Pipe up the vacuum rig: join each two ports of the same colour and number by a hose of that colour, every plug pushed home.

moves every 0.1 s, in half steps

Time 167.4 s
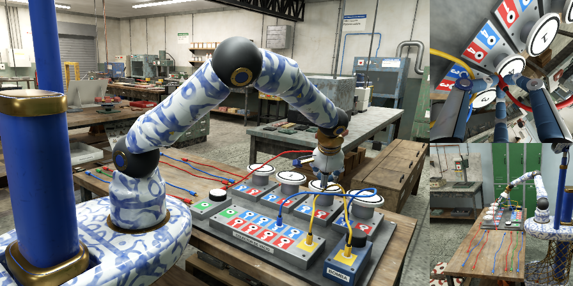C516 R587591473524582552535443574010t500486644i511506644m489505645e510503404

R497582491507516495500t500516491i475486482m526486481
R498560498503506496500
R500538502500502498500
R500520502
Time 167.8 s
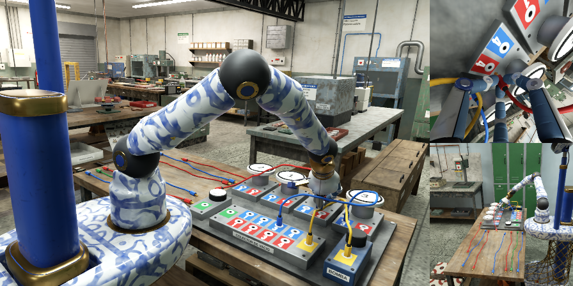C516 R587605472530579553539439569009t500486644i512505644m489503645e513508401

hold
hold
hold
hold
R502502500498500502500
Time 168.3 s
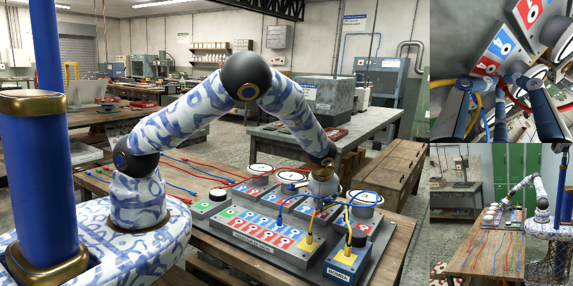C516 R587606472530579553539439569010t500486644i512505644m489503645e514508401

R502504500493500505500
R502508500491500507500
R502508500489500506500
R502508500
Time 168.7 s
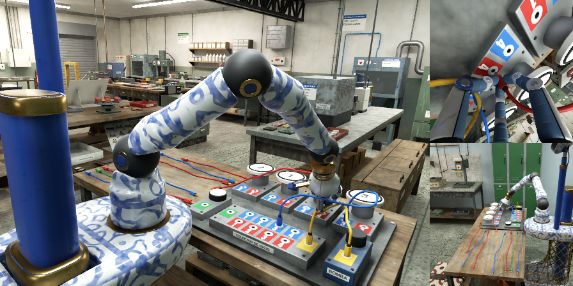C516 R587607471527584548541445573010t500486644i512505644m489503645e515507406

R502510502496500501500
R500512500
R500510500
R500508500
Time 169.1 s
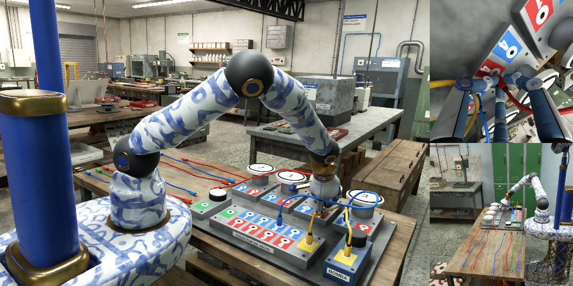C516 R588609472526585546541447574010t500486644i512505644m489503645e516508408

R500506500
hold
hold
hold
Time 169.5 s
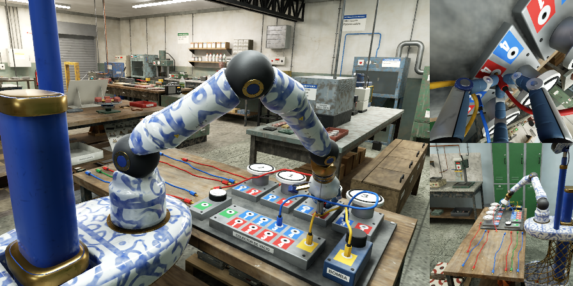C516 R588610472526585546541447574009t500486644i512505644m489503645e516508408

R500508500493500505500t500525483i465482469m535483468
R500512502487500508500t500527481i463481465m538481464
R501514504482500509500t500527481m538481463
R501516504482500511500i463480464
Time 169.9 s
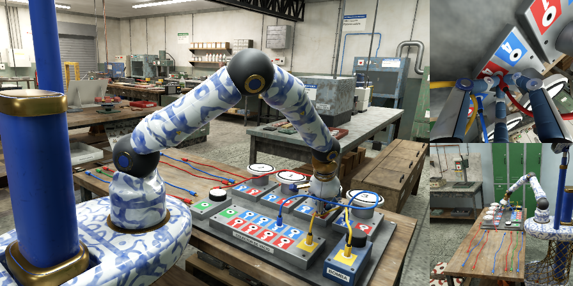C516 R588612472522590539544456578008t500488642i511506644m490504644e517507414

R500516502482500511500
R500520502482500509500
R500524500489500506500
R498528500
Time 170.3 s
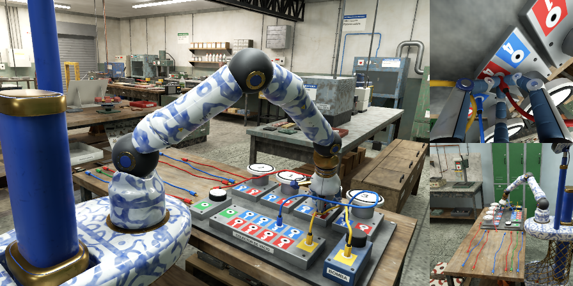C516 R588613472518594531546465582007t500490642i511507644m490505644e519507422

R498528500497500504500
hold
hold
R500516502t500523484i464478465
R500510500t500520487i467480471m534481469
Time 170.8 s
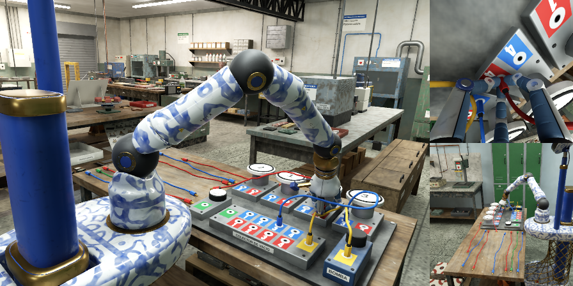C516 R588614471517594530546465582007t500490641i511507644m490505644e519507423

R498502500t500507497i483489489m518490488
R498498498t500493504i502501501m498502500
R498496498t500489505i508505503m491506502
R498494500t500487505i509505503m490507502
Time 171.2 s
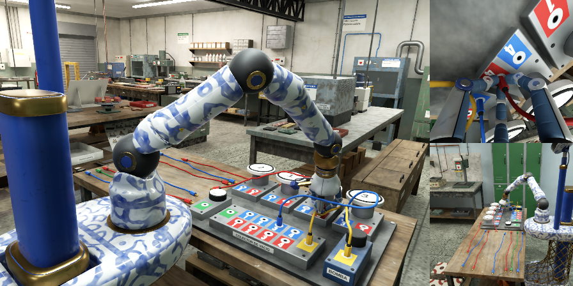C516 R588613471517594530546466582017t500485644i515509646m485508646e518507422

R500490500t500487505i508504502m491506502
R498486498t500488503i503501500m497502500
R497478493t500491502
R494470489503498507500t500496501m501499500
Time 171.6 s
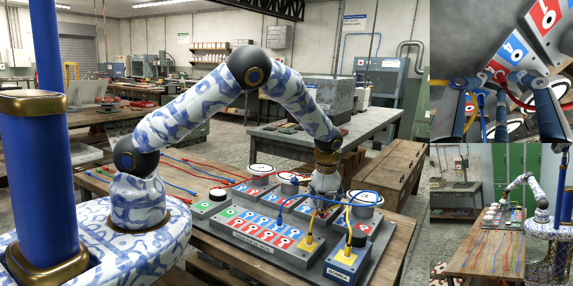C516 R587609471516594530546466582033t500473648i520511647m480511646e517505422

R493468481504498513500t500503499i499500500
R496474475505496521500t500505499
R497480471506496525500
R499484467506496525500
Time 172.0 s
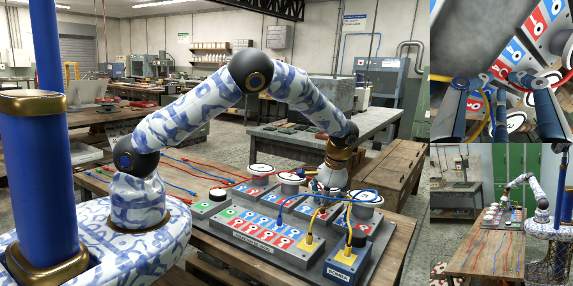C516 R586604465501594533549470582029t500477647i519511647m480511647e518506418

R504488464507496521500
R505494468506496515500
R508500475503498509500
R504500487
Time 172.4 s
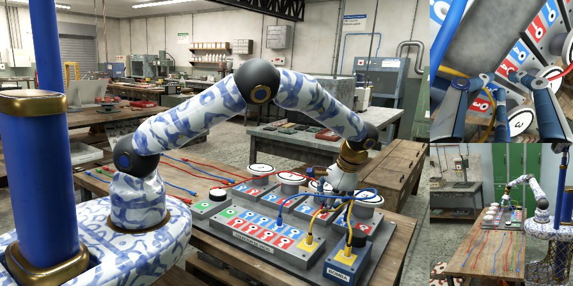C516 R587603459491593536550473582029t500477647i519511647m480511647e521512414

R501500496500500502500
R500500500
hold
hold
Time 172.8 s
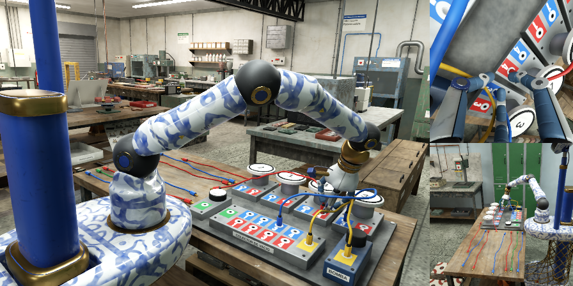C516 R587603459491593536550473582029t500477647i519511647m480511647e521512414

R500496498
R501490496
R501488496
R501488496m501500500
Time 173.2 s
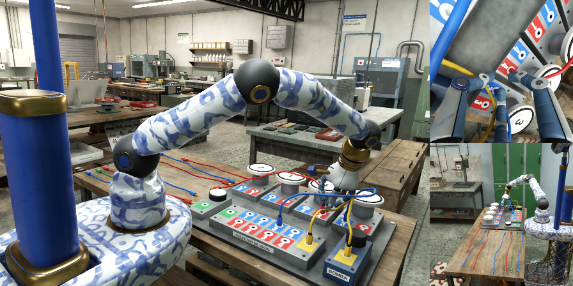C516 R587601458491593536550473582029t500477647i519511647m480511647e521512414

R501488496
R501488496e497500491
R500488498
R501490496
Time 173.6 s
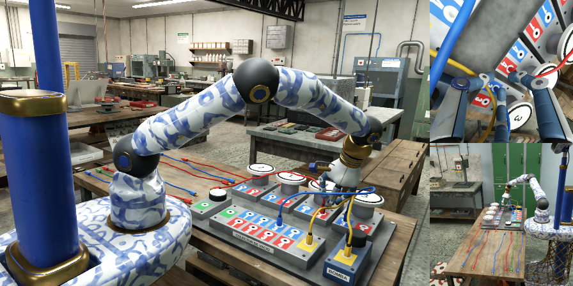C516 R587598458491593536550473582029t500477647i519511647m481511647e520511413

R501490496
R501488496
R503488496500500498500m500499499
R503488496
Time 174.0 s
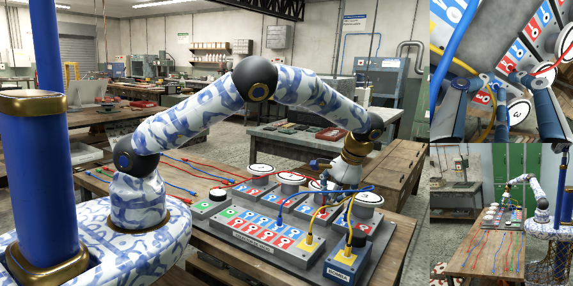C516 R587596457492593536550473582029t500477647i519511647m481511646e519511413

R501488496
R501488496
R501490496
R501490496
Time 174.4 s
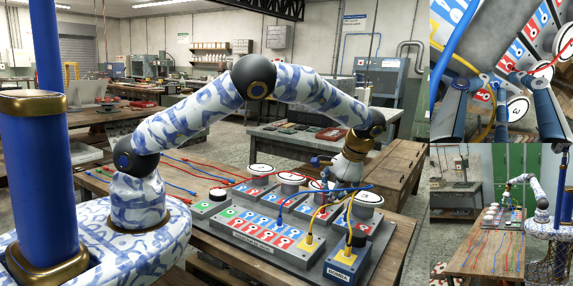C516 R587594456492593536550473582029t500477647i519511647m481511646e519510412

R501488496
R501488496m500500501
R501488496
R501488496
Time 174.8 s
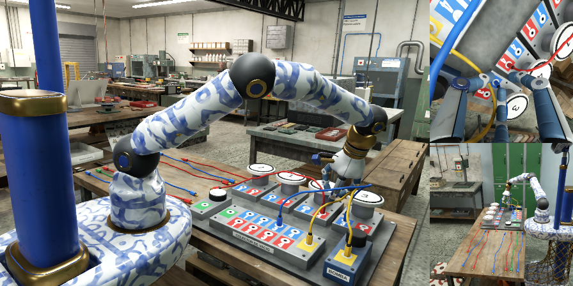C516 R588591455492593536550472582029t500477647i519511647m481511647e518509412

R501488496
R501488496
R501488496
R501488496
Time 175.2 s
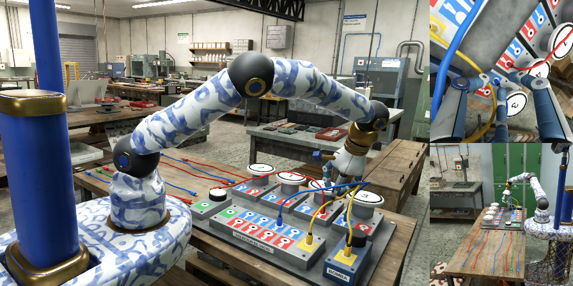C516 R588589455492593536550472582029t500477647i519511647m481511647e518508412

R503488496
R503490496
R501490496
R501488496
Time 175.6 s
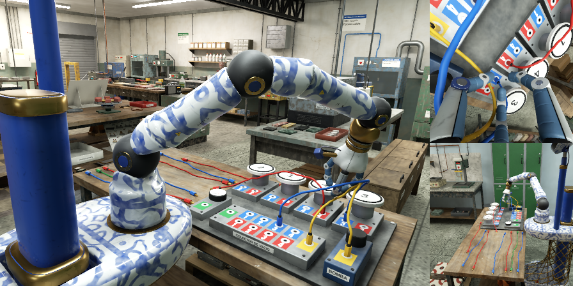C516 R588587454492593536550472582029t500477647i519511647m481511647e517508412

R501488496
R501490496
hold
R500496500
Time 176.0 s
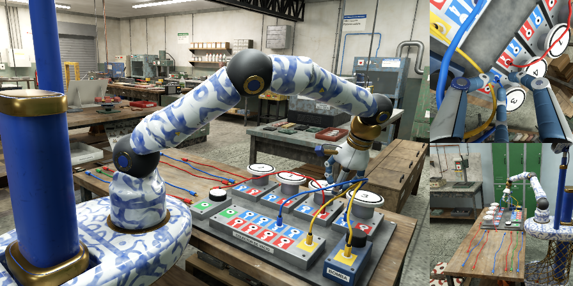C516 R588585453492593536550473582029t500477647i519511647m481511647e517507412

hold
Rm499500499
R500498500
R500488500
R500472500
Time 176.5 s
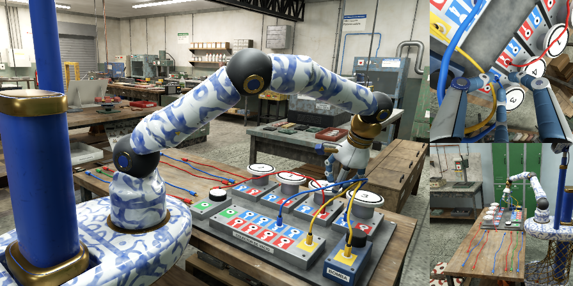C516 R588583453492593536550472582029t500477647i519511647m481511646e517507412

R495444505500498500500m500500501
R488420512498494500500
R471408526494486499500
R453410539492480499500
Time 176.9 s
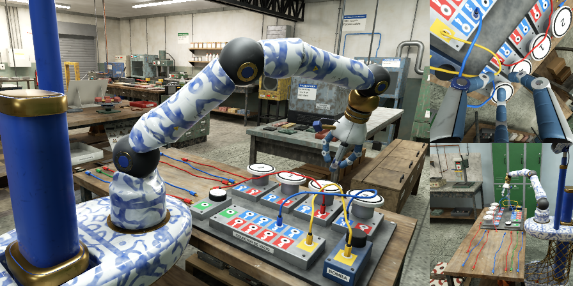C516 R584567457490594533544474586029t500477647i519511647m480511647e513502415

R430430553490474498500
R413456561490472500500
R404484563490470500500
R403502561488468498500e452462522
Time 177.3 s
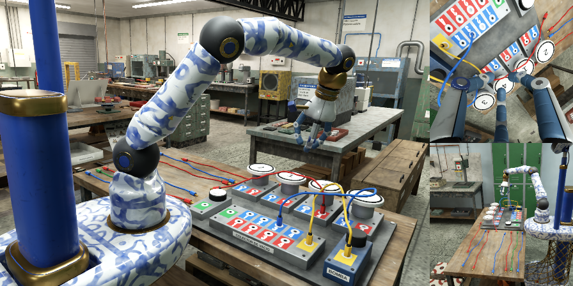C516 R566559469486596524525481595029t500477647i519511647m481511647e502491422

R403516561488464498500
R403524559488464496500
R405532557488464496500
R406538555489464494500
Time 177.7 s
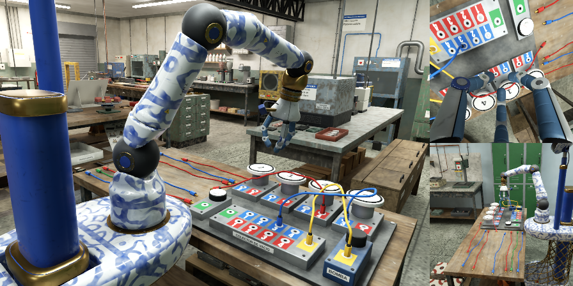C516 R546565481484598511499489599029t500477647i519511647m481511647e493485427

R408542554489464494500
R408544552491464494500
R411548550491466492500
R411552550493466491500
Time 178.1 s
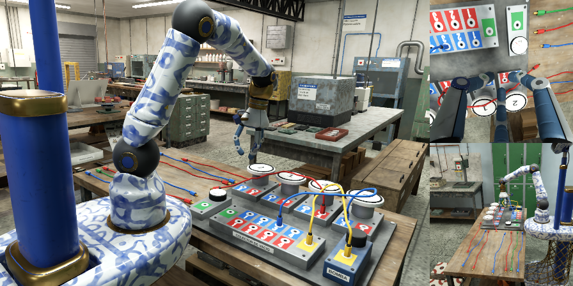C516 R527575492489599500473497596029t500477647i519511647m481511647e486482434

R411554550493466491500e493498527
R411558550493468491500e503502531
R413562551496470489500e508506538
R413564549498472489500
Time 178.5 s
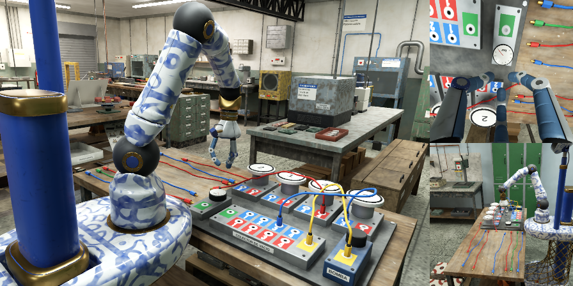C516 R508588503497600494452504587029t500477647i519511647m481511647e486482441

R413566549498472489500
R415568547497474491500
R418570545499478492500
R422572542499482494500
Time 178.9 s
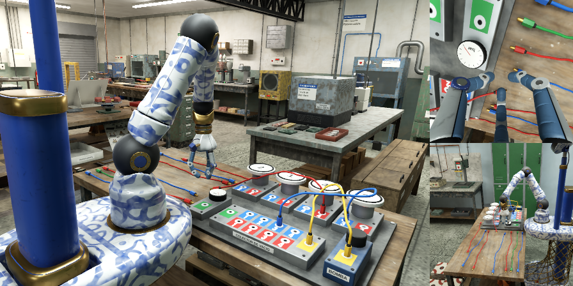C516 R491603513505600492437510577029t500477647i519511647m481511647e489486455

R435566536499486496500
R453556527501492496500
R471540516502496498500
R485524508
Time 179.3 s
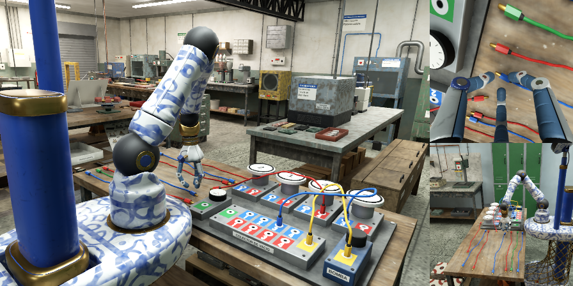C516 R482614518508599492433511574029t500477647i519511647m481511647e490492468

R493512503
R498504502500500500500
R500498500
hold
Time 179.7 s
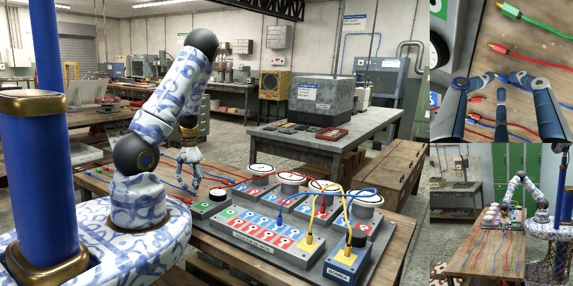C516 R481614518508599492433511574029t500477647i519511647m481511647e490493469

hold
B501502500
B502504500
B501504500
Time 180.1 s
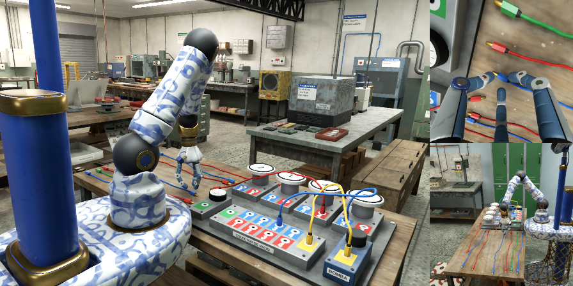C516 R481614519508599492433511574029t500477647i519511647m481511647e490493470

R500500500
hold
hold
hold
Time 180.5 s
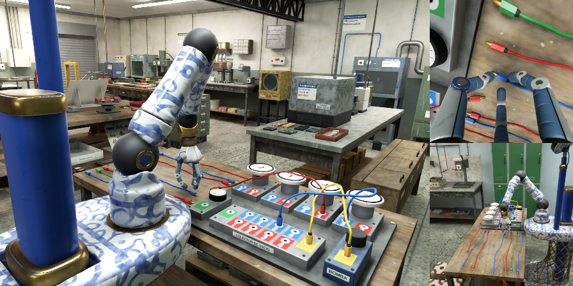C516 R481614519508599492433511574029t500477647i519511647m481511647e489493470

hold
R502504502
R505510505
R507514505500498500500
